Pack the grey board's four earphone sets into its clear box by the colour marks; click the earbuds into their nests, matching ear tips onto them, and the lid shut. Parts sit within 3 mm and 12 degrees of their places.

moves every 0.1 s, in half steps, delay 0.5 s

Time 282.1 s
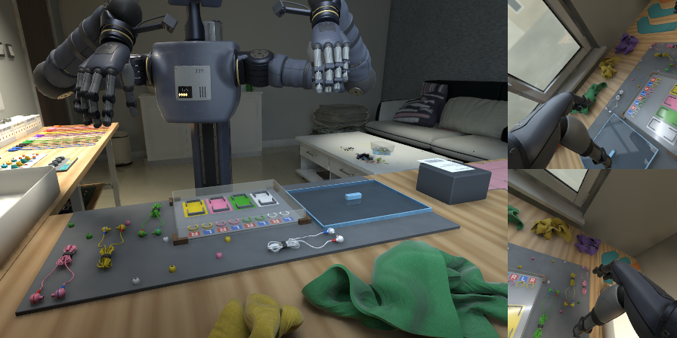C517 R435517394500600500494500400096t515488623i521606624m504606625r487607622l472604602e370502451 L534507420500600500505500600096t515512623i521394624m504394625r488393622l472396602e578506493

hold
B502500505
B508500518
B516500535
R506502496 L505502498 B523501550
B527502561
B530502567
B531502567
L499500502 B529502563
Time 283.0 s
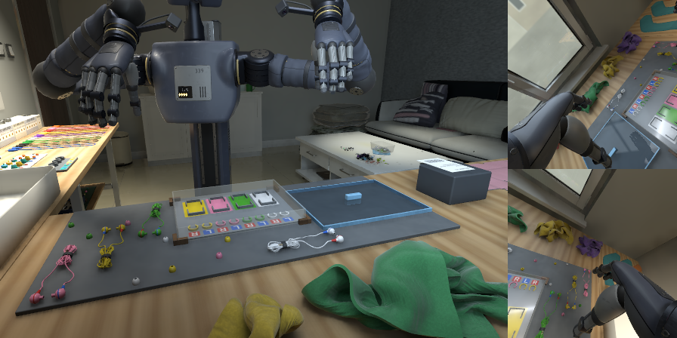C517 R440517392500600500498500400096t515488623i521606624m504606625r487607622l472604602e372502449 L538506422500600500502500600096t515512623i521394624m504394625r488393622l472396602e579506495

B525501555
B519501542
B512501526
R495498503 L496496502 B505500510
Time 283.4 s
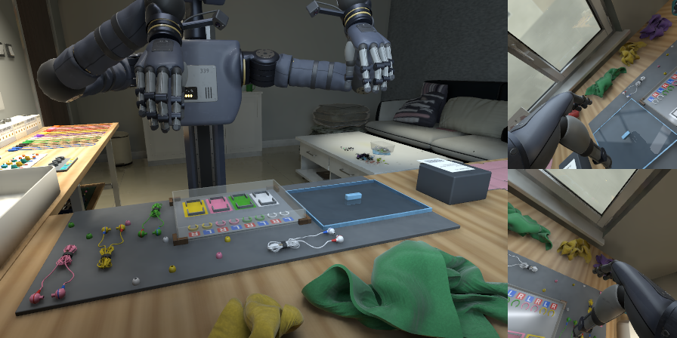C517 R470517381500600500516500401096t515488623i521606624m504606625r487607622l472604602e391502426 L560507428500600500484500599096t515512623i521394624m504394625r488393622l472396602e586506507

R493498502 L496496499
hold
L499500499
L500502500
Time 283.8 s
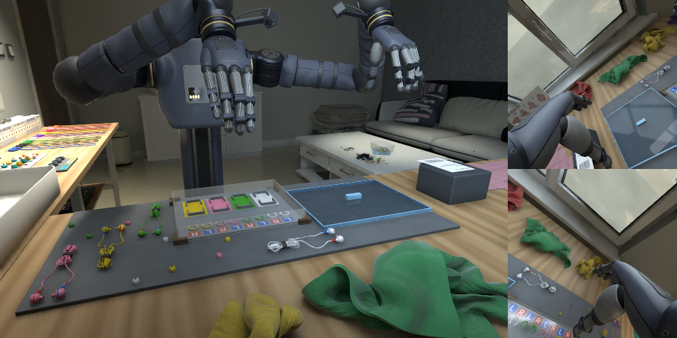C517 R495517376500600500531500405096t515488623i521606624m504606625r487607622l472604602e411502408 L577507437500600500469500595096t515512623i521394624m504394625r487393622l472396602e591506520

hold
hold
hold
R497502500
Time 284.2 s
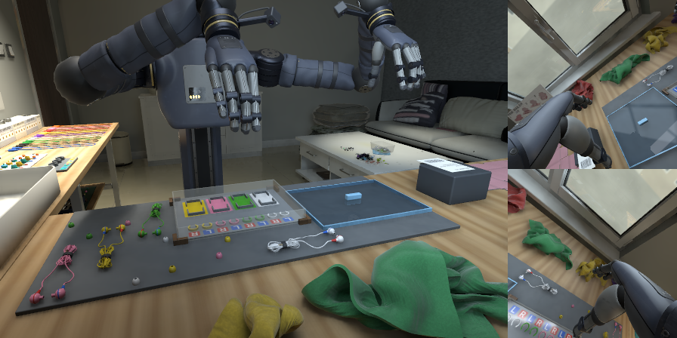C517 R495517376500600500531500405096t515488623i521606624m504606625r487607622l472604602e413502406 L577507437500600500468500595096t515512623i521394624m504394625r488393622l472396602e591506521

R489508498503498497500
R473516497507496495500e470530500
R453526495511494494500e458546502
R436536493512492492500e438558505
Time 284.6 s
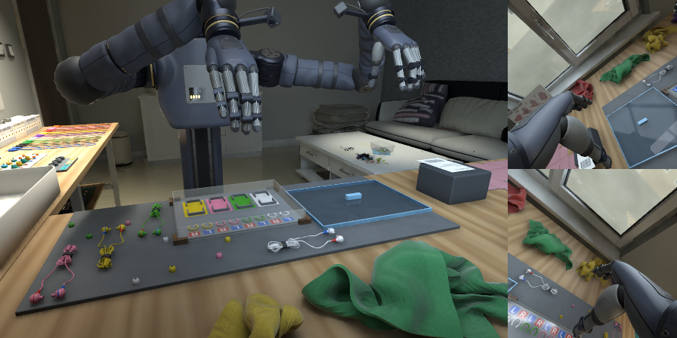C517 R495517376500600500531500405096t515488623i521606624m504606625r487607622l472604602e413502406 L577507437500600500468500595096t515512623i521394624m504394625r488393622l472396602e591506521

R418542492512492490500e420570513
R399544494509492490500e406574522
R384544496507494490500e398572534
R376542502503494494500e391566544
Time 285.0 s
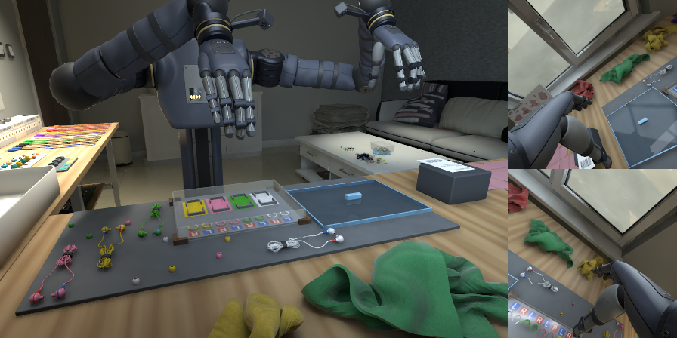C517 R491520376502600503533502406096t515488623i521606624m504606625r487607622l472604602e410505405 L577507437500600500468500595096t515512623i521394624m504394625r488393622l472396602e591506521

R370540508497494497500e390558554
R372534515494494500500e392546561
R378524521493494505500e401530563
R389516526491494510500e411516562
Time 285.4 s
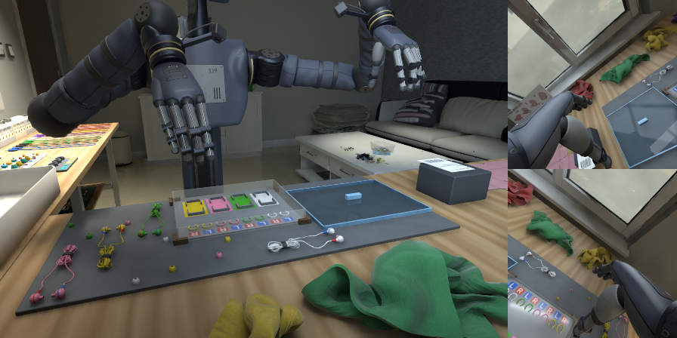C517 R472529374509599511539507408096t515488623i521606624m504606625r487607622l472604602e394519408 L577507437500600500468500595096t515512623i521394624m504394625r488393622l472396602e591506521

R406510528489494512500e424504555
R427506526492494512500e438498546
R448502521493496510500e459494533
R468500514495496509500e475496521
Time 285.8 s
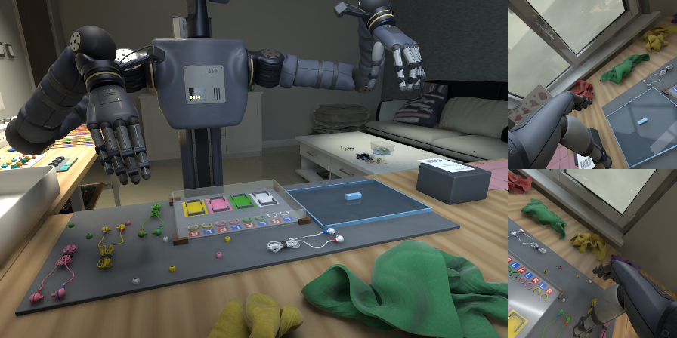C517 R445536376511599509543503410096t515488623i521606624m504606625r487607622l472604602e370531420 L577507437500600500468500595096t515512623i521394624m504394625r488393622l472396602e591506521

R483500506
hold
hold
hold
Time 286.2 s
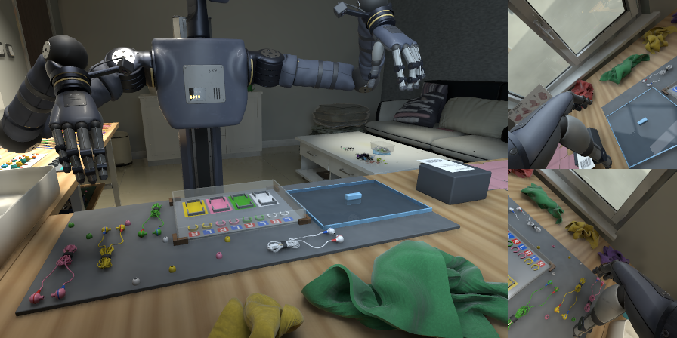C517 R426538382503600502547500412096t515488623i521606624m504606625r487607622l472604602e353533432 L577507437500600500468500595096t515512623i521394624m504394625r487393622l472396602e591506521

Lm500501500
Li498500500m500515500r500508501l500501501
Li496500500m500547485r500538496l502520507
Li495500500m501555465r502563471l505552498
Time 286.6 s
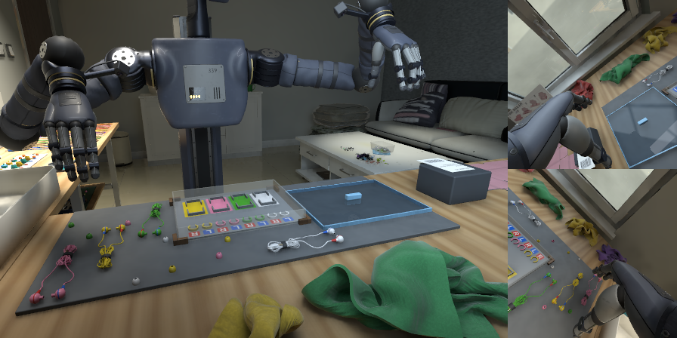C517 R423538383500600500548500412096t515488623i521606624m504606625r487607622l472604602e350532435 L577507437500600500468500595096t515512623i521394624m504394625r488393622l472396602e591506521

Lm502542453r502554450l507562471
Li498500500m502518464r502526452l505541452
Lm501505483r501505473
Lm501501495l500500485
Ll501500498
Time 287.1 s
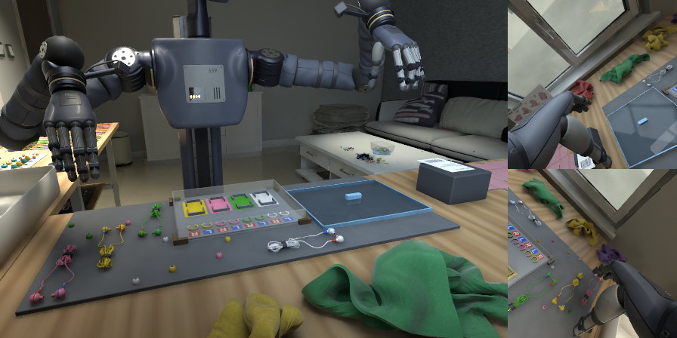C517 R423538383500600500548500412096t515488623i521606624m504606625r487607622l472604602e350532435 L577507437500600500468500595093t515512623i519394624m504414624r487407623l472401605e591506521

Rm500499500 Lm500500499r500500498l501500498
Ri498500500m500485500r500492501l500499501 Ll500499497
Ri496500500m500453485r500462496l502480507 Lr500499499l500500498
Ri495500500m501445465r502437471l505448498 Ll500500499
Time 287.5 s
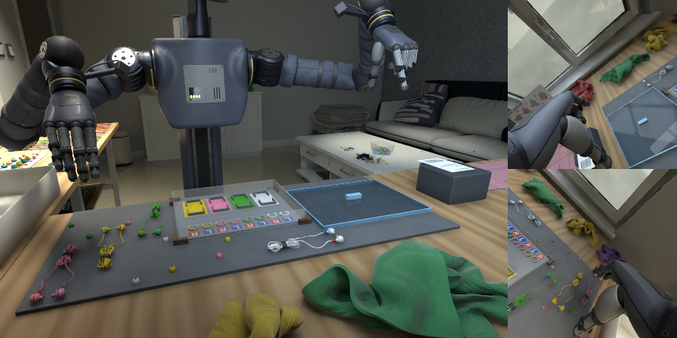C517 R423538383500600500548500412096t515488623i521606624m504606625r487607622l472604602e350532435 L577507437500600500468500595071t515512623i516395624m506456576r490460569l479462565e591506521

Rm502458453r502447450l507438471
Ri498500500m502482464r502474451l505459452
Rr501495473l502486462
Rl500500482
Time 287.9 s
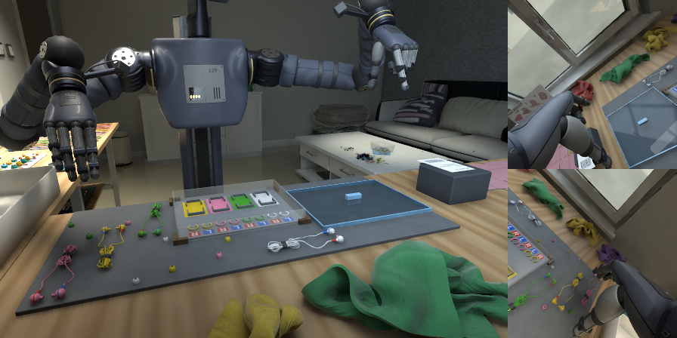C517 R423538383500600500548500412096t515488623i520606624m504597625r487601622l472603603e350532435 L577507437500600500468500595072t515512623i515394624m506456574r490460566l479461560e591506521

hold
Rt500508501i500492501r500501498 L490508491501500499500t500492502i500508502
Rt500512501i500489501r500501499 L475522474501500496500t500488501i500511501
Rt500513501i500487501 L456540454501500493500t500489501i500512501
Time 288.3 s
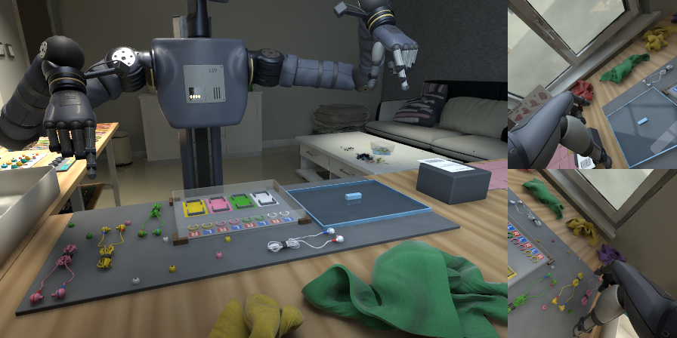C517 R423538383500600500548500412072t515488623i516605624m506544577r489540571l479538570e350532435 L577507437500600500468500595072t515512623i515394624m506456574r490460566l479461560e591506521

Rt500511497i499487491 L442552439502500491500t500490498i500512494
Rt500511491i500486486 L432560429504500490500t500491493i500513487
Rt501513483i501488484 L427566422504500490500t500488486i501512483
Ri501490490 L423568421502500489500t501489484i501510488
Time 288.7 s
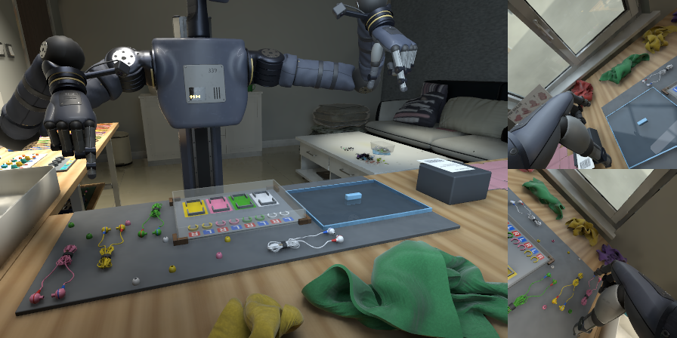C517 R423538383500600500548500412065t515492624i516600625m506543575r490540566l478539560e350532435 L576508435501600500468500595065t515508624i515399625m506456574r490460566l479461560e591507520

Rt500511491i501490496 L423568421502498489500t501488489i501510495
Rt500511497i501491499 L423568421504498487500t501488494i501510499
Rt501510499i501495500 L425568420504500487500t501490498i501505500
Rt500500499i500498499r500500499l501501499 L425568420502500489500t500497499i500503500
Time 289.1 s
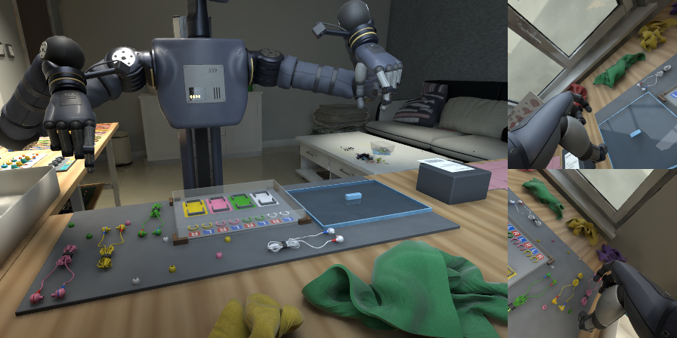C517 R423538383500600500548500412038t516509619i515581614m506543575r490540566l478539560e350532435 L563520422507600503468500595041t515493621i516418616m506456574r490460566l479461560e588513505

Rt500506497i501491496m500500497r500500497l501501498 L423568421502500489500
Rt500499500i500499500m500501500r500499500l501500500 L423568421502500489500t500501500e429514426
Rt501502500r500500501 L425568420502500489500t500498500
Rl500500501 L427566422502500489500t500498499i501504498r500500499l500500499
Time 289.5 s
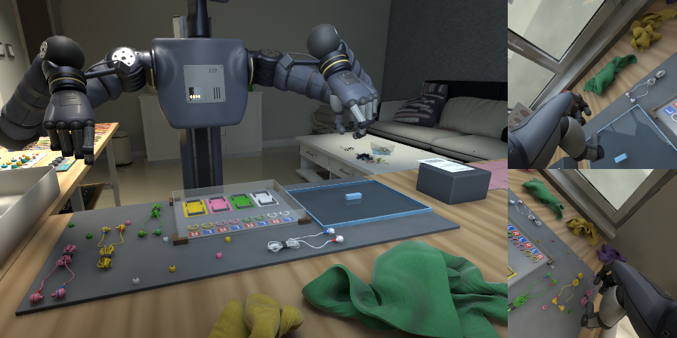C517 R423538383500600500548500412019t516522607i517569608m506543575r490540566l478539560e350532435 L547534405516599506468499595020t517478607i517431608m506456574r490460566l479461560e579520485

L432562429501500490500t500498500i500501500r500501500
L442552439502500491500t500497499i500503499m500500499r500500499
L456544451501500493500t501499501i500498501m500500501r500500501
L470528467m500500501l501500500
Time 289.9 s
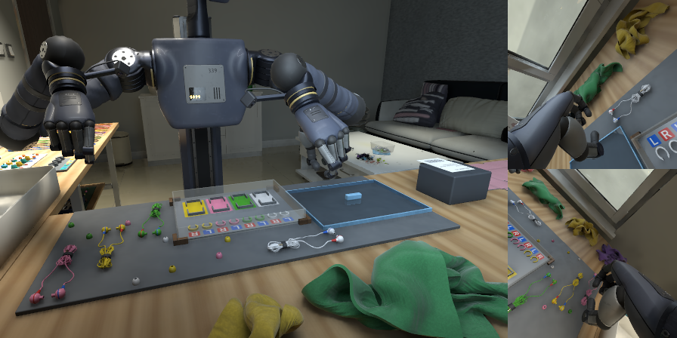C517 R423538383500600500548500412013t517526606i518565606m506544573r490540565l479539559e350532435 L531549388524597509467499595017t517476606i517432608m506457574r490460566l479461560e564525468

L488514486499500499500t500501501m500500501
hold
hold
hold
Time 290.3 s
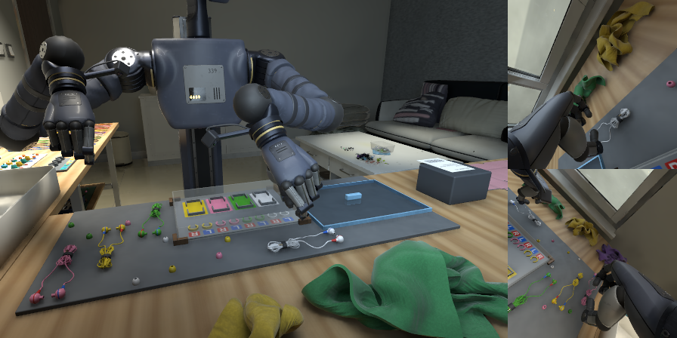C517 R423538383500600500548500412015t517526606i517567608m506544574r490540566l479539560e350533435 L518561373531594512467499594013t517473606i517434607m506457574r490460566l478461559e546527455

hold
L502524504500498500500
L503546508500494500500
L505558510500494500500
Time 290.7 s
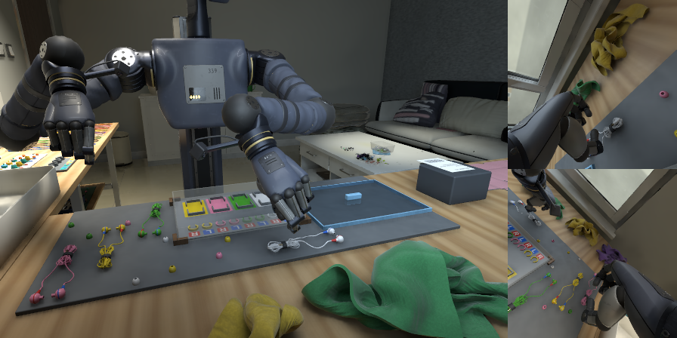C517 R423538383500600500548500412015t517526606i517567608m506544574r490540566l479539560e350533435 L515564370533594511467500594014t517474607i518432608m506457575r490460566l479461559e540527452

L502554507500496500500e498518509
L502544504
L501530501500498500500
L500516500
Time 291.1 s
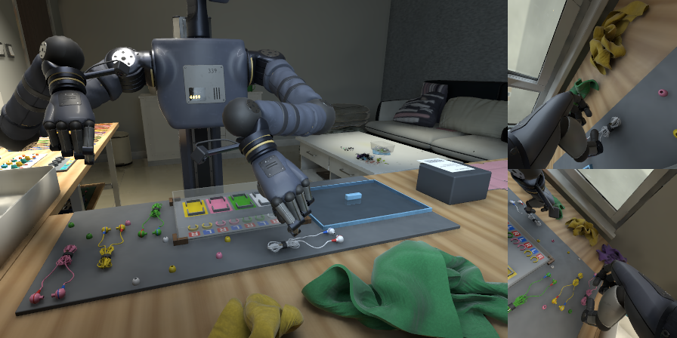C517 R423538383500600500548500412015t517526606i517567608m506544574r490540566l479539560e350533435 L515567371532594512466500594014t517474607i518432608m506457575r490460566l479461559e540528453

hold
hold
L500506500t501500500
L500500500i499500501
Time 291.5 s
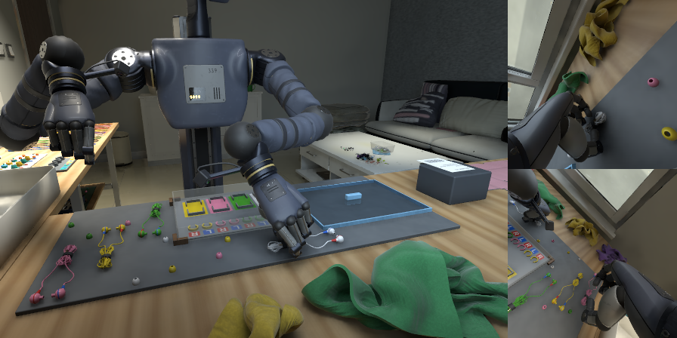C517 R423538383500600500548500412015t517526606i517567608m506544574r490540566l479539560e350532435 L516577372532594512463500593014t517474607i518433607m506457575r490460566l479461559e539533455

hold
Li499500501
L500500503
Li500499501
hold
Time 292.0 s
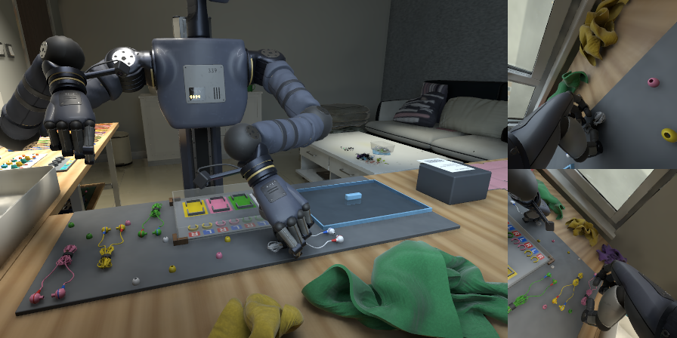C517 R423538383500600500548500412015t517526606i517567608m506544574r490540566l479539560e350533435 L516578372532594512463501593014t517474606i517433607m506457575r490460566l479461559e539533455

Lt500496500i500504501
Lt500495500i500505500
Li501505500
L500502500i501506500
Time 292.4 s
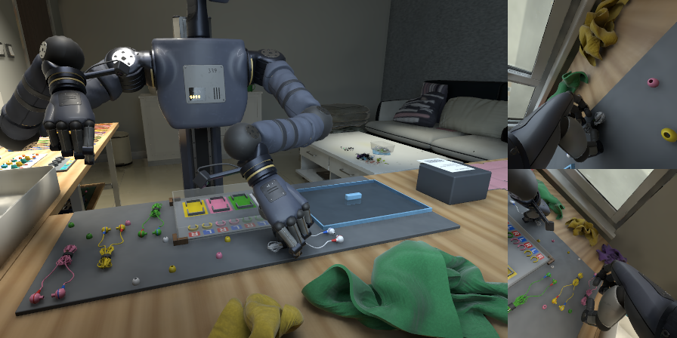C517 R423538383500600500548500412015t517526606i517567608m506544574r490540566l479539560e350533435 L516577372532594512463500593014t517474606i517432608m506457575r490460566l479461559e539533455

Li501505500
Lt500499500i500505500
Lt500498500i500505500
Lt500497500i500505500
Lt500497500i501505500
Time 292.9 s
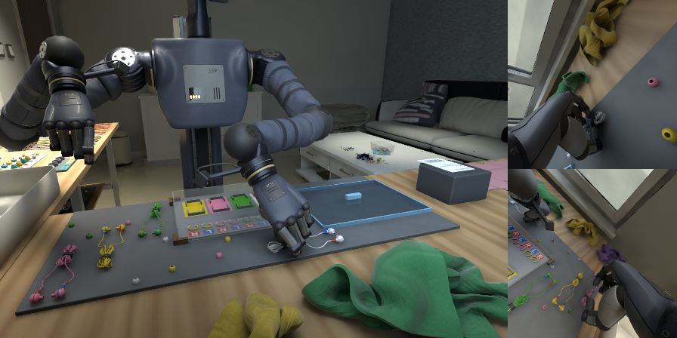C517 R423538383500600500548500412015t517526606i517567608m506544574r490540566l479539560e350532435 L516577372532594512463500593009t517470606i517435608m506457575r490460566l479461559e539533455

Lt500501499i500501499
Lt501498498i501503497m500500498r500500498
Lt501496497i501505496m500500497r500500497l500500497
Lt501494498i501506498m500500497
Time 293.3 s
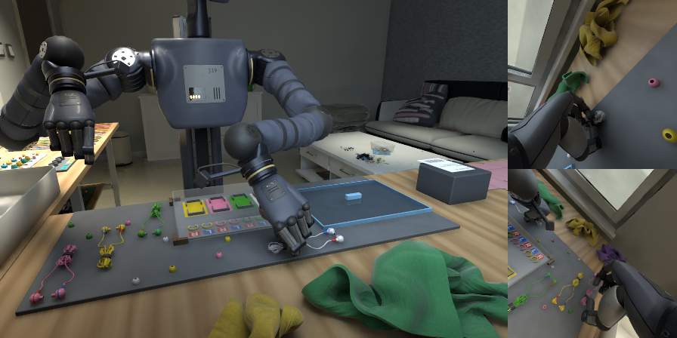C517 R423538383500600500548500412015t517526606i517567608m506544574r490540566l479539560e350533435 L516577372532594512463500593005t517468606i518440608m506457575r490460566l479461559e539533455

Lt500497499i500504499m500500497r500500497
Lt500499500i500502500m500500497r500500497l501499498
Li500503499m500500497r500500497l501499498
Lt500498499m500500497r500500497l500499498
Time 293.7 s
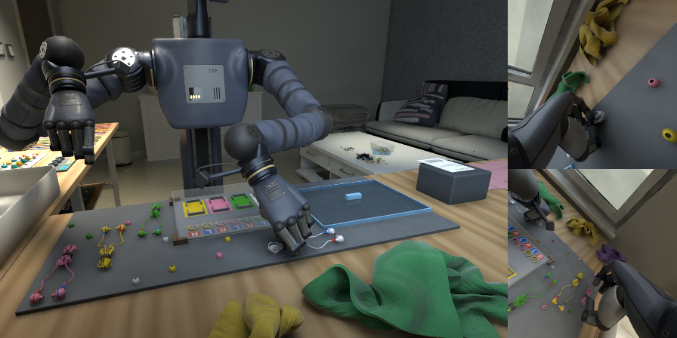C517 R423538383500600500548500412015t517526606i517567608m506544574r490540566l479539560e350533435 L516577372532594513463500593003t518467606i518441607m506457574r490460566l479461559e539533455

Lt501497499i501504498m500500497r500500497l500500498
L500498500t501496498i501505497m500500497l500500498
L500496500i501506497m500500497r500499498l500499498
L500492500t500497498i501505498m500500497r500499498
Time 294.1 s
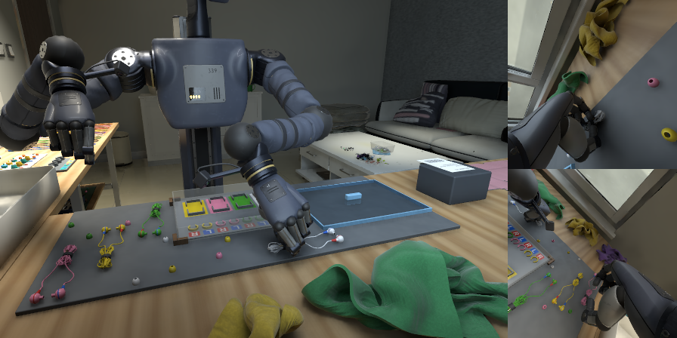C517 R423538383500600500548500412015t517526606i517567608m506544574r490540566l479539560e350532435 L516577372532594513463500593002t518466606i518442608m506457570r490460562l479460556e539533455

L500488500t500499499i501503499m500499498l500499499
L500486500i500502499m500499500r499498500
L503482500m500499502l500500501
L509468502m500500502r500499501
L516454506t499500500m500500502r500500501
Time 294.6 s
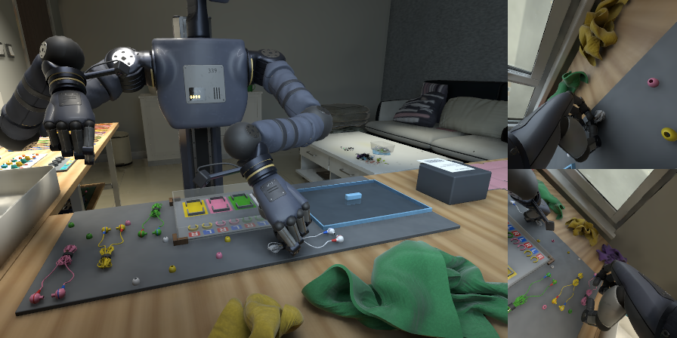C517 R423538383500600500548500412015t517526606i517567608m506544574r490540566l479539560e350533435 L516577372532594513463500593002t518466606i518442607m506456565r490460558l479460553e539533455

L532440513
L545430519500502500500
L548426531501510501500t500499499r500500501l501501501e563470523
L539430544501524501500
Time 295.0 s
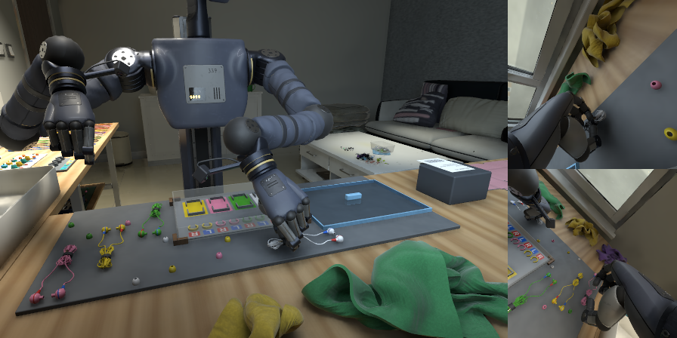C517 R423538383500600500548500412015t517526606i517567608m506544574r490540566l479539560e350532435 L516574372532594513463500593003t518466606i518441608m506455564r490458558l478459552e539532454

L511448559503546500500t500498498
L482470567504566498500t500497499i501504498m500500499r500500499l500499499
L467484571506576500500t500497499i501505498m500500498r500499498l500499498
L463488569506580500500t500497498i501505497m500500497r500499497
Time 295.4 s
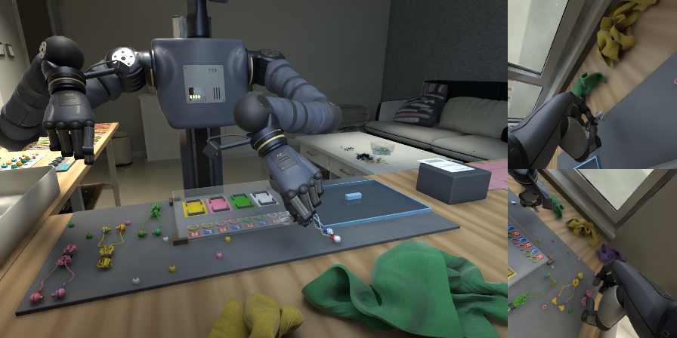C517 R423538383500600500548500412015t517526606i517567608m506544574r490540566l479539560e350532435 L522562375532594512464500593003t517467606i518442608m506456566r490458559l478459553e546528456

L463492567504580501500t500496498i501505497e553492557
L466496564504578501500l500499499
L470500559503578500500t500494498i501507497
L471502555503578500500m500499499
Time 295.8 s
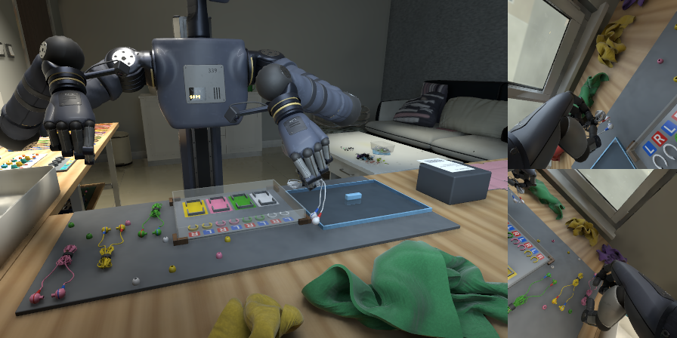C517 R423538383500600500548500412015t517526606i517567608m506544574r490540566l479539560e350532435 L525551386535594503495499600003t518466606i518441608m506456566r490458559l479459554e561525465

L472504551503572500500
L475506548503564500500
L478508539503548500500
L483508530503530500500
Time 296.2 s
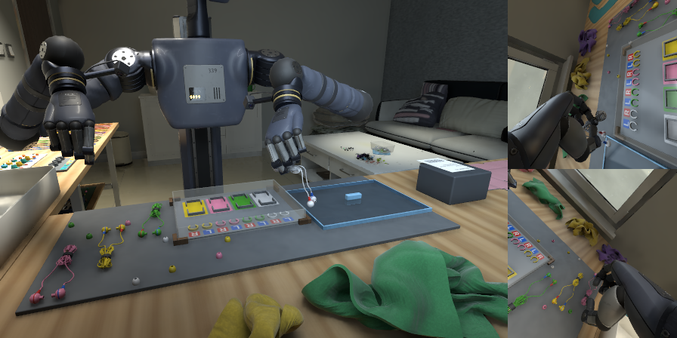C517 R423538383500600500548500412015t517526606i517567608m506544574r490540566l479539560e350533435 L517548400532594485550496586002t518466606i519442608m507456563r490457557l478458552e573524477

L486510527503516500500t501495498i501505497r500500499
L485512525501510501500t501497499i501504498m500500501
L488518519501506501500t501498499i501503498m500501502r500500501l501501501
L492528512t500498499m500501503r500501502l501501502
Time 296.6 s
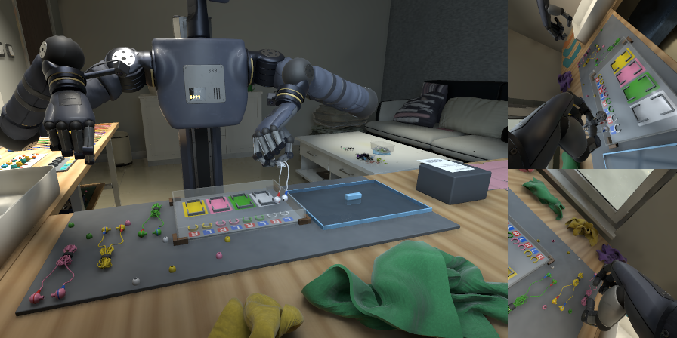C517 R423538383500600500548500412015t517526606i517567608m506544574r490540566l479539560e350532435 L511549410522593472587494549003t517466606i518443608m506455562r490457557l478458551e578522486

L497534506m500501503
L500538503r500501502l500501502
L497544506
L496550510
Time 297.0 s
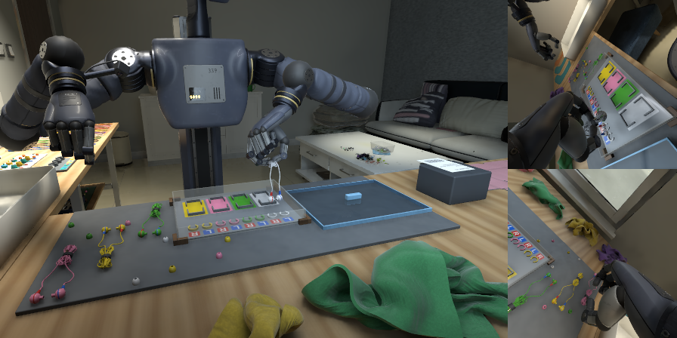C517 R423538383500600500548500412015t517526606i517567608m506544574r490540566l479539560e350532435 L508551416518594470594493535003t518466606i518442608m506455563r490457556l478458551e579523488

L495552517
L494550521
L491546524
L491542524
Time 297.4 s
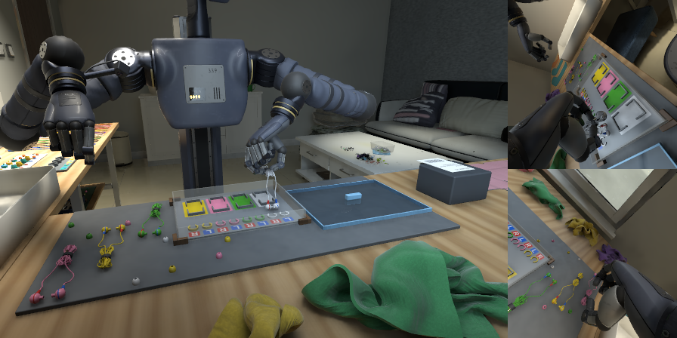C517 R423538383500600500548500412015t517526606i517567608m506544574r490540566l479539560e350532435 L507558418517594470594493533002t518466606i519442608m506456566r490458558l479459553e579526490

L495536517
L498528509
L500516503
Lt500497498i500503499
